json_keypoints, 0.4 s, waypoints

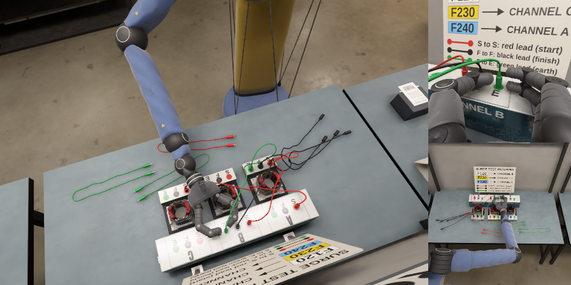R 1024 -411 120, 91 41 -4, 41 -91 0, 22, tips 0 -22 158, 15 21 160, -15 24 160. Base. Camera 1163 -426 992, -46 2 -89, 14 99 -5
{"arm": {"points": [914.2, -459.5, 124.6, 1015.1, -391.4, 120.4, 1032.3, -429.9, 120.3], "thumb": [0.0, -22.5, 158.4], "index": [15.2, 20.8, 159.9], "middle": [-15.2, 23.6, 160.5]}, "base": [0.0, 0.0, 0.000]}

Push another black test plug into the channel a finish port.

{"arm": {"points": [880.1, -493.2, 139.4, 981.0, -425.2, 136.3, 998.0, -463.0, 135.7], "thumb": [0.0, -23.0, 158.4], "index": [15.2, 21.1, 160.1], "middle": [-15.2, 21.6, 160.1]}, "base": [0.0, -0.1, 0.000]}
